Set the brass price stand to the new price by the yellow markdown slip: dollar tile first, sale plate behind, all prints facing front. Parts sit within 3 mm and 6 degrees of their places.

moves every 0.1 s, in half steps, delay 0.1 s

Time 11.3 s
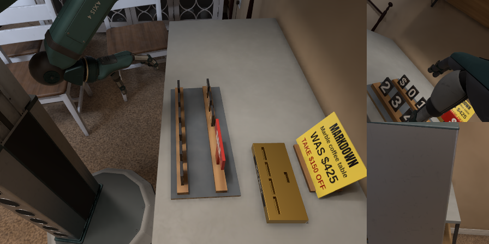C550 R463613386540588526578453540096t515488623i521606624m504606625e476517389

hold
B500500498
B500500493
B500500485
B500500477
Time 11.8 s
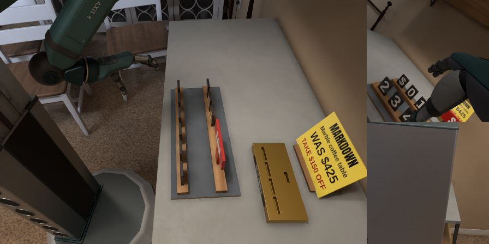C550 R464613385540588526579453539096t515488623i521606624m504606625e477517388

B499500470
B499500464
R499500498 B499500457
B500500451
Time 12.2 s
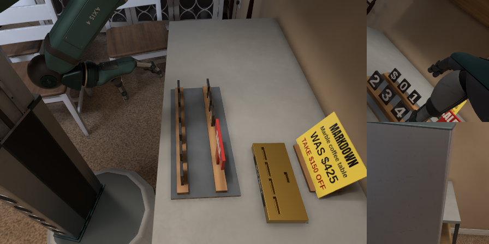C550 R467613378542588522582453532096t515488623i521606624m504606625e479517380

B499500445
B499500440
B499500434
B499500430
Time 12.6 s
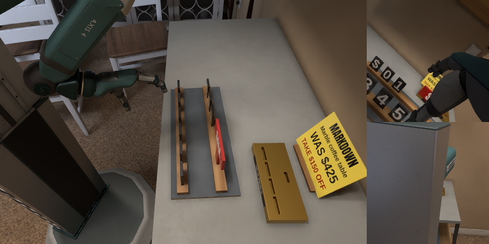C550 R470613364546588514586453517096t515488623i521606624m504606625e483517365

B499500426
B499500422
B499500420
B499500418
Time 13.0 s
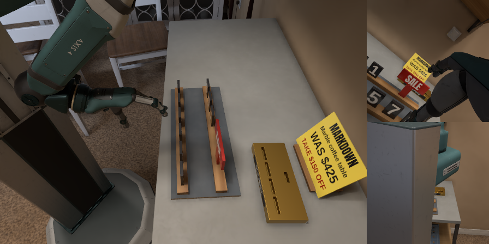C550 R471613346547588503588453497096t515488623i521606624m504606625e484517345

B499500416
B499500415
R499500498 B499500415
B498500416
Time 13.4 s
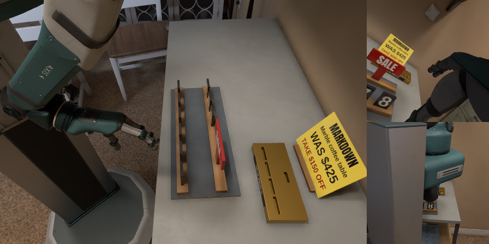C550 R466613323547588490584453473096t515488623i521606624m504606625e477517316

B498500416
R500500500500500500500 B499500418
B499500421
B499500424
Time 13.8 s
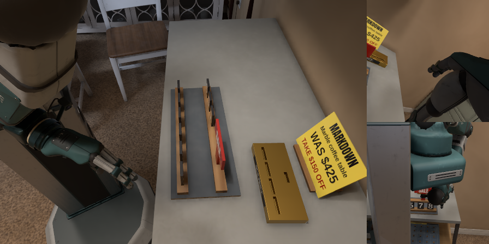C550 R458613307543588480576453455096t515488623i521606624m504606625e469517300

B499500427
B499500431
B499500436
B499500442
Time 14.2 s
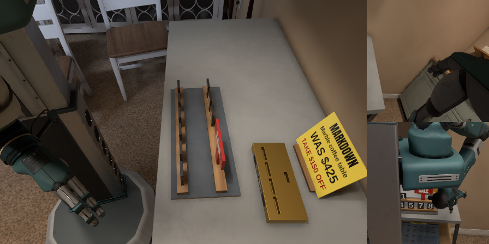C550 R447613293538588471565453440096t515488623i521606624m504606625e456517284

B499500447
B499500453
B500500460
B500500467
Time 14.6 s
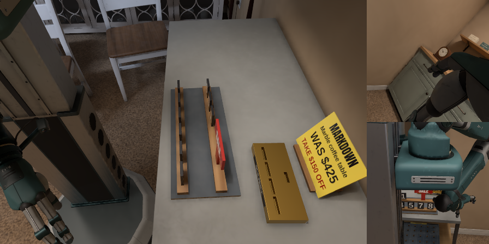C550 R438613285533588466555453431096t515488623i521606624m504606625e444517274

B499500474
R501498502 B499500480
R501498502 B500500488
B500500495
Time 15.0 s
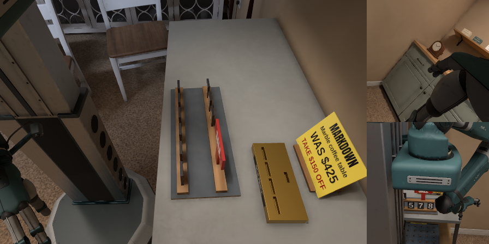C550 R433613282531588464549453427096t515488623i521606624m504606625e437516270

B495500499
B487500501
B477500501
B467500500
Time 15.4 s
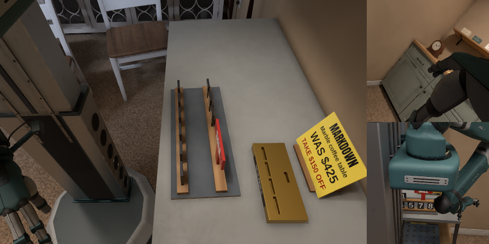C550 R433613285531588464549453427096t515488623i521606624m504606625e437516272

B458500500
B451500500
B444500500
B438500500
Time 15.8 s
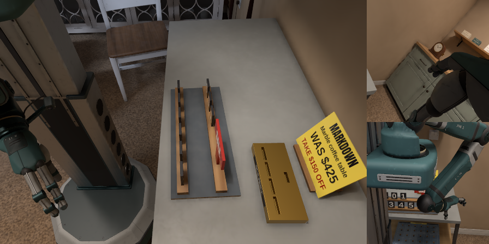C550 R433613304531588464549453427096t515488623i521606624m504606625e437516289

B434500500
B432500500
B431500501
B431500501
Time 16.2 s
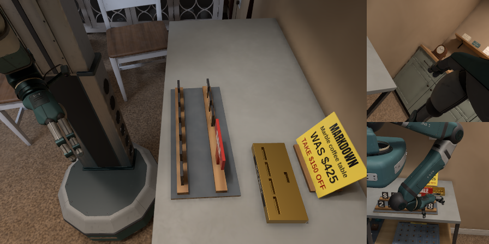C550 R433613333531588464549453427096t515488623i521606624m504606625e437516316

B433500500
B435500500
B440500500
B446500501
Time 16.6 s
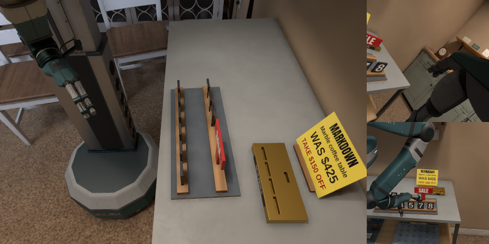C550 R433613361531588463549453427096t515488623i521606624m504606625e437516345

B453500500
B461500500
B470500500
B479500500
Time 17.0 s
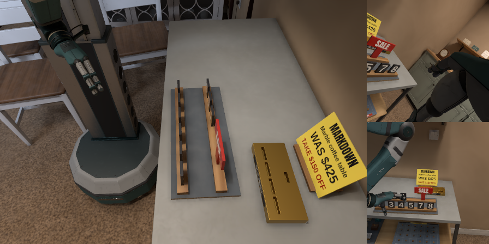C550 R433613381531588463549452427096t515488623i521606624m504606625e437516366

B488500500
hold
hold
hold
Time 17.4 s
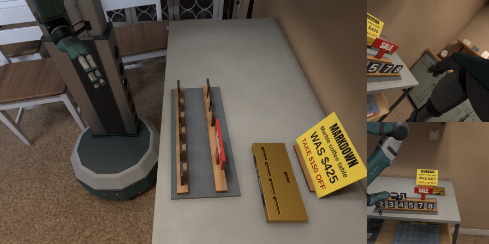C550 R433613385531588464549453427096t515488623i521606624m504606625e437516372

hold
hold
R513502501498494501500t500511501i500489501m500488500
R532502499499488503500
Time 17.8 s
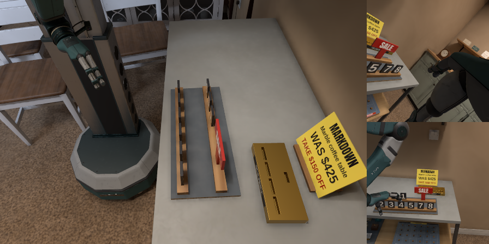C550 R433613385531588464550453427096t515488623i521605624m504606625e437516372

R557504501499478507500t500513501i500487501m500488500
R579504506498472510500t500512500i500489500m500488500
R593504512498468510500t500512500i500489500m500488500
R599502515499468512500t500512500i500490500m500488500
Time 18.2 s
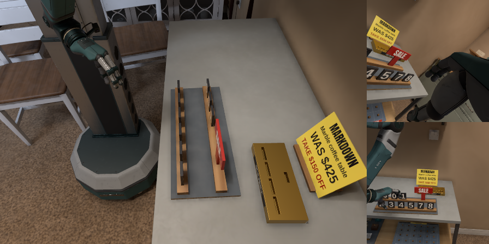C550 R449614386532589468566455440065t515506625i521587626m504587625e449508381

R600500519502468514500t500512500i500489500m500488500
R601500525501468517500t500511500i500488500m500488500
R601500532500468515500t500509500i500488500m500488500
R600502534501470517500t500509500i500494500m500493500
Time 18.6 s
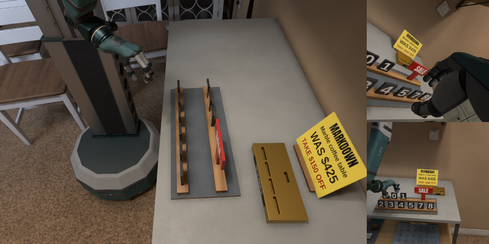C550 R468615390529592475581462456042t515518625i521575626m504574625e457497391

R598502540501472517500t500508500i500494500m500495500
R596502545502472519500t500503500i500496500m500496500
R596504549502472519500t500499500i500498500m500499500
R595504552500472520500t500505499i500495499m500497499
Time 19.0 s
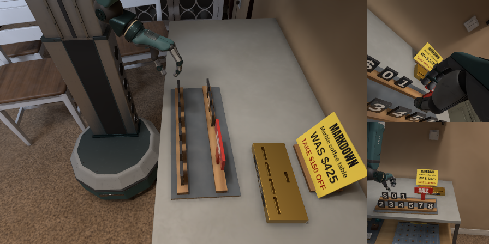C550 R489616398521596480593474474027t515525625i521567626m504567626e464486404

R592506555501474522500t500501500i500499500m500499500
R587508558501476522500t500505499i500496499m500498499
R581512560501476522500t500500501i500501500m500500501
R576514558500478520500t500500501
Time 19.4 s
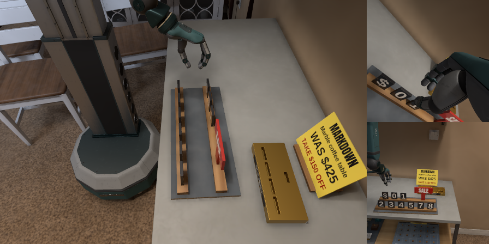C550 R509618411508598483600492495022t515528624i521564625m504566625e468480419

R555514546500484515500t500499500m500501500
R533510531502490510500
R514506518
hold
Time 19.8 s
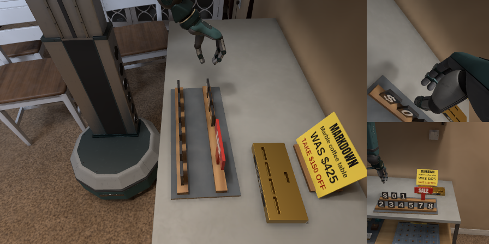C550 R518621418501599484600500504024t515527624i521566625m504566625e470482424

R501500502500500500500
hold
hold
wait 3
Re498498501
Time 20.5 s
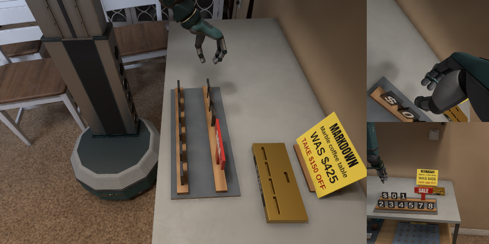C550 R518621418501599484600500504024t515527624i521566625m504567625e470482425

R500498500e496500500
hold
Re496498500
Re494500501
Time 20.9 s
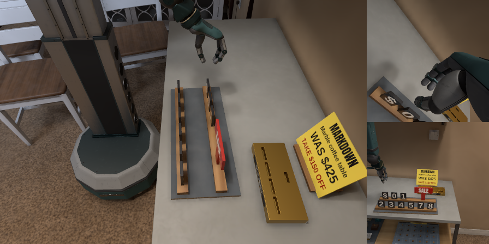C550 R518620418501599484600500504024t515527624i521566625m504567625e469482425

Re494502501
Re492500501
Re492500501
R498498501e490502502
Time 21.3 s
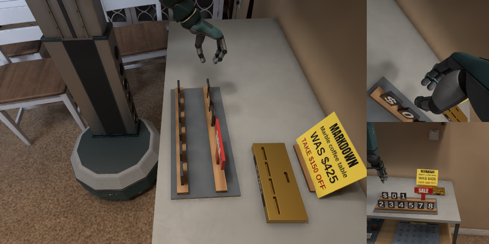C550 R518621418501599484600500504024t515527624i521566625m504567625e467482425

Re488500503
Re486504504
Re484504503
Re484504503
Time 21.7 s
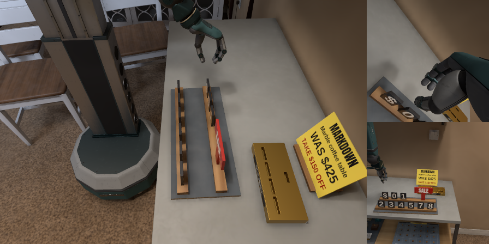C550 R518620418501599484600500504024t515527624i521566625m504567625e465483426

Re484504503
Re482506504
Re480506504
Re480506504
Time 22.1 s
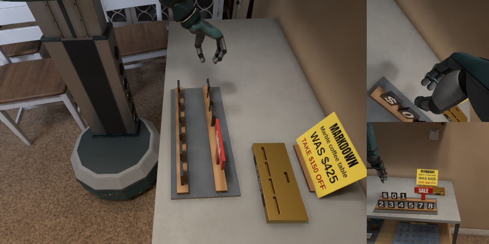C550 R518620418501599484600500504024t515527624i521566625m504567625e462484426

Re480506504
Re480508504
Re478508505
R499500498e477510503
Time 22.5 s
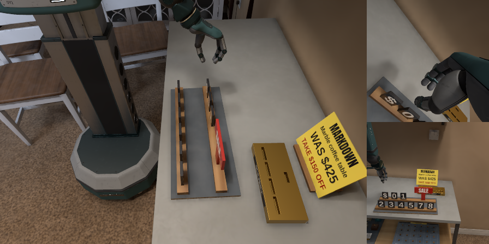C550 R518620418501599484600500504024t515527624i521566625m504567625e457485427

Re477510503
Re477510503
Re477510503
R500500500e477512503
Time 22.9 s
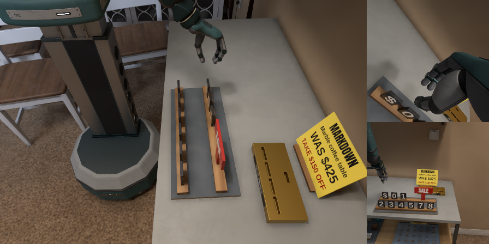C550 R518620418501599484600500504024t515527624i521566625m504567625e453487428

Re476514504
Re474514505
Re474516505
R500500500e476514504
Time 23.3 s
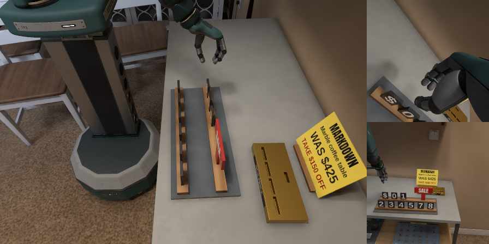C550 R518620418501599484600500504024t515527624i521566625m504567625e447490429

Re482512504
Re486510502
Re488508503
R500502500e490508502
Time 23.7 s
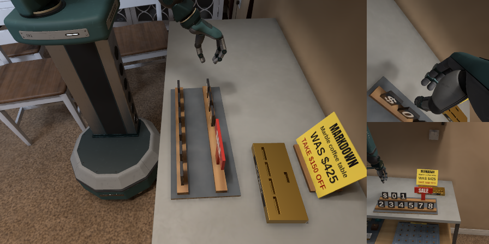C550 R518620418501599484600500504024t515527624i521566625m504567625e443493430

Re492508501
hold
hold
hold
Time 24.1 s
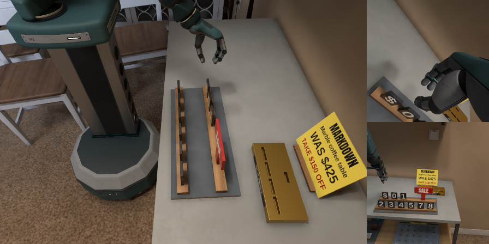C550 R518620418501599484600500504024t515527624i521566625m504567625e441494430

hold
R500514500
R498528501
R498548501
R500562500
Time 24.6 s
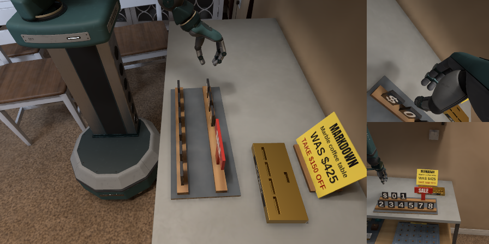C550 R518623418500599484600500504024t515527624i521566625m504567625e443496430

R500554500
R499536498
R497518499
hold
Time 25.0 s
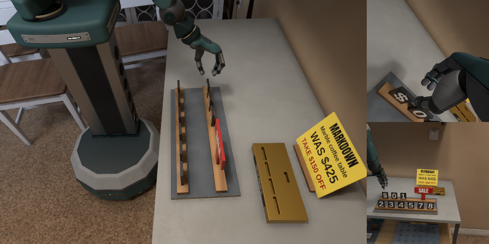C550 R518634418500599484600500504024t515527624i521566625m504567625e450503428

hold
hold
R500510500t500502500i500499500
R503524501t500506499i500496499m500499500
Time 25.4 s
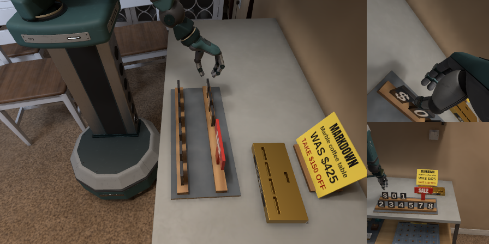C550 R518636418501599484600500504024t515527624i521566625m504567625e451504428

R504540500t500502500i500499500m500500501
R504552498t500504499i500497499m500498500
R502556499t500499500i500501500m500499500
R500552500t500504499i500498499m500498499
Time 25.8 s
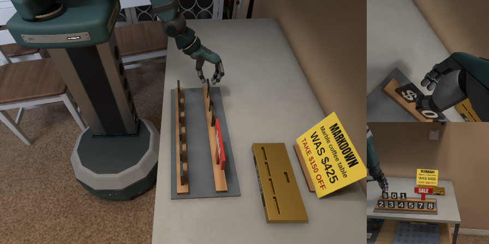C550 R518644418500599484600500504018t515531624i521563625m504566625e455509427

R500538500t500502501i500498501m500495500
R500528500i500498501
R500516500t500501501i500498501m500496500
Rt500504500i500495500m500495500
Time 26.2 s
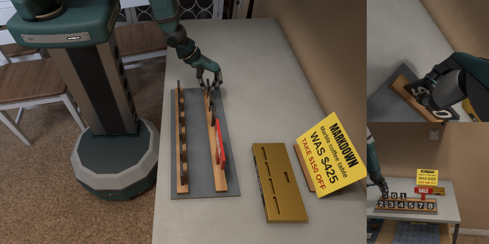C550 R519652418500599484600500504013t515533624i521562625m504561625e459516427

Rt500504500i500495500m500495500
Rt500504500i500495500m500495500
Rt500504500i500495500m500495500
Rt500499500m500500499
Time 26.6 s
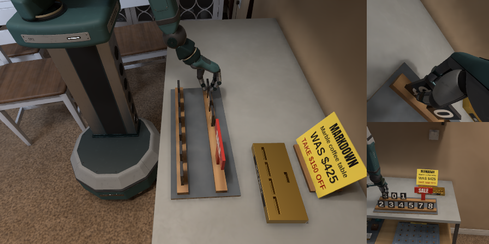C550 R518653418501599484600500504006t515536625i521557626m504557626e460517427

Rt500504498i500497499m500499499
R500496500t501509497i500496498m500498499
R500482500t501513496i499495497m500497499
R500468500i499494497
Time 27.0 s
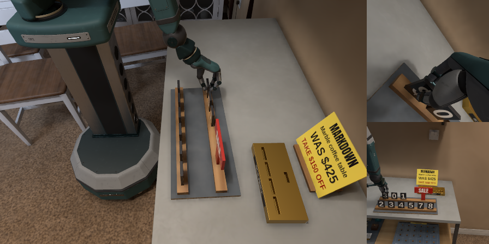C550 R519652418501599484600500504004t515536624i521556626m504556625e460517427

R498452501m500496498
R501438497t501510497i500493498
R507418490
R518414477498500501500
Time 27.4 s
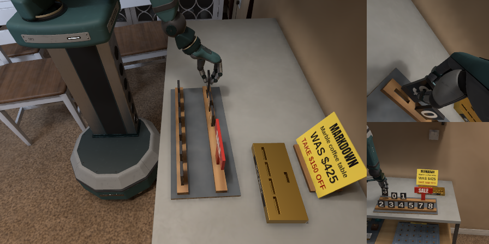C550 R519640418501599484600500504003t515537624i521556625m504556625e455509427

R540444452496502502500
R561480429495504502500
R568506417495504502500
R569518415494504501500
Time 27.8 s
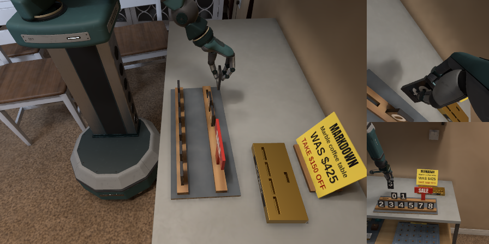C550 R529631406499598481600501502003t515537624i521556626m504556625e450504425

R568522415493504499500
R568522415493502499500
R569522415494502501500
R569522415494502501500
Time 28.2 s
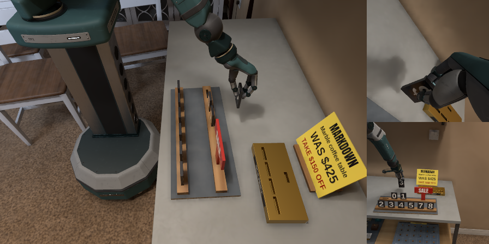C550 R543635388498597477600502499003t515537624i521556626m504556625e457516417

R567526418494500501500
R559528430494500501500
R538530453
R519526474497500497500
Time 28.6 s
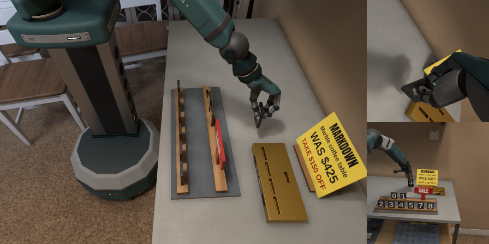C550 R557641372496596473600504498003t515537624i521556626m504556625e463534410

R507516490
hold
hold
hold
B502500500
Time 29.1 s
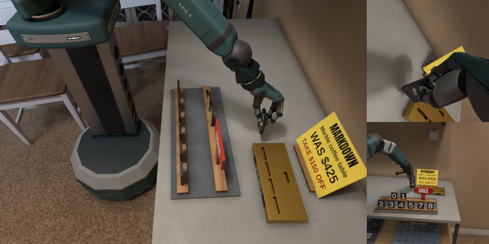C550 R558644370497596472600503498003t515537624i521556626m504556625e464540408

B512500500
B528500500
B540500500
B543500501
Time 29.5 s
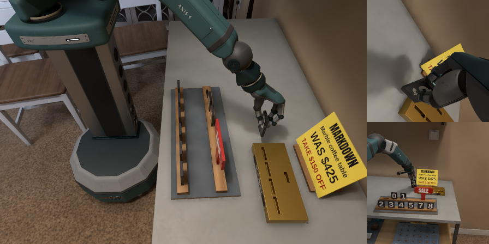C550 R558644363497596472600503499003t515537624i521556626m504556625e464540398

B536500501
B521500501
hold
hold
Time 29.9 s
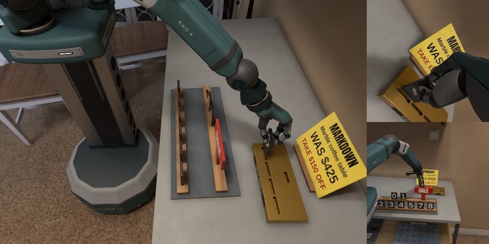C550 R558644350497596473600503499003t515537624i521556626m504556625e464540388

hold
hold
hold
hold
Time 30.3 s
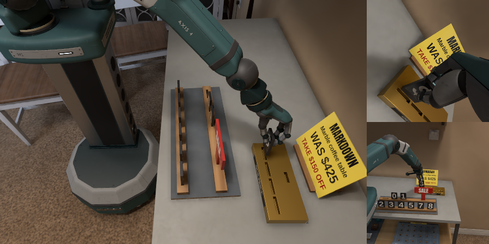C550 R558644350497596472600503499003t515537624i521556626m504556625e464540388

hold
hold
R497510499497498499500
R497518499495496498500t500509497i499493497m501495498
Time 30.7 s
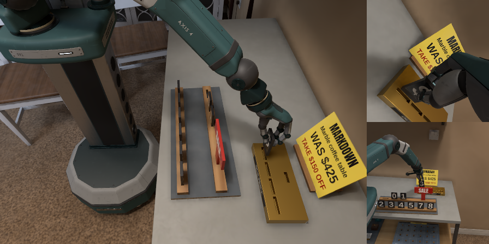C550 R558644351497596472600503499003t515537624i521556626m504556625e464540388

R499516498
R500512500
R500508500
R500508500
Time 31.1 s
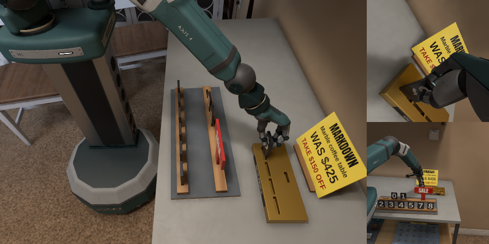C550 R558647350498595470600502501003t515537624i521555625m505555625e465542388

hold
hold
hold
R500504500
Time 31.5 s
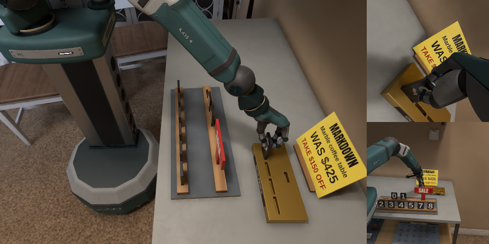C550 R558648350498595470600502501003t515537624i521555625m505555625e465543388

R499510498
R498512495
R497512493
R498512495
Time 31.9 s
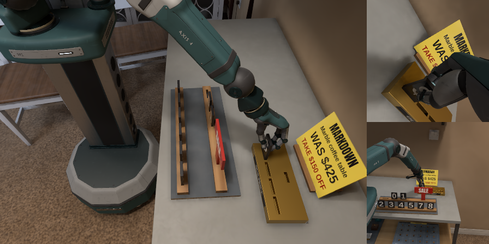C550 R558650350498595470600502500003t515537624i521555625m505555625e465544388

R498510496
R499506498
hold
hold
